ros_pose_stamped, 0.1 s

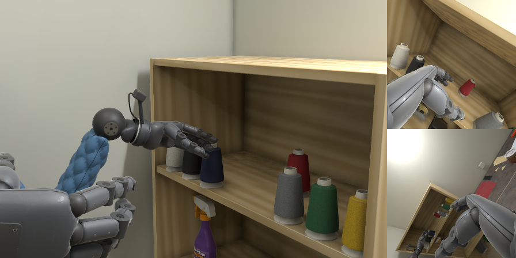R 458 -106 241, -19 98 0, 94 19 -29, 96, tips 17 -13 122, 29 106 124, 6 107 125, -18 107 121. L 471 520 131, 92 -11 -38, -11 -99 3, 74, tips 17 -4 125, 28 -95 126, 6 -93 125, -17 -95 121. Camera 669 -489 371, -21 96 -19, 98 21 0
right_pose: {position: {x: 0.4580, y: -0.1059, z: 0.2407}, orientation: {x: -0.525, y: -0.474, z: -0.363, w: 0.607}}
right_gripper: {position: 0.0960}
right_thumb: {thumb_x: 0.0168, thumb_y: -0.0127, thumb_z: 0.1219}
right_index: {index_x: 0.0291, index_y: 0.1059, index_z: 0.1235}
right_middle: {middle_x: 0.0056, middle_y: 0.1070, middle_z: 0.1246}
right_ring: {ring_x: -0.0180, ring_y: 0.1068, ring_z: 0.1211}
left_pose: {position: {x: 0.4715, y: 0.5205, z: 0.1306}, orientation: {x: 0.830, y: -0.038, z: 0.555, w: 0.041}}
left_gripper: {position: 0.0736}
left_thumb: {thumb_x: 0.0169, thumb_y: -0.0039, thumb_z: 0.1250}
left_index: {index_x: 0.0279, index_y: -0.0949, index_z: 0.1258}
left_middle: {middle_x: 0.0056, middle_y: -0.0932, middle_z: 0.1247}
left_ring: {ring_x: -0.0169, ring_y: -0.0954, ring_z: 0.1211}

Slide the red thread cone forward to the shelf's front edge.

right_pose: {position: {x: 0.4581, y: -0.1062, z: 0.2405}, orientation: {x: -0.525, y: -0.474, z: -0.363, w: 0.607}}
left_pose: {position: {x: 0.5216, y: 0.5282, z: 0.1168}, orientation: {x: 0.856, y: 0.017, z: 0.517, w: 0.004}}
left_gripper: {position: 0.0795}
left_thumb: {thumb_x: 0.0169, thumb_y: 0.0001, thumb_z: 0.1240}
left_index: {index_x: 0.0280, index_y: -0.0973, index_z: 0.1249}
left_middle: {middle_x: 0.0056, middle_y: -0.0949, middle_z: 0.1250}
left_ring: {ring_x: -0.0174, ring_y: -0.0952, ring_z: 0.1211}
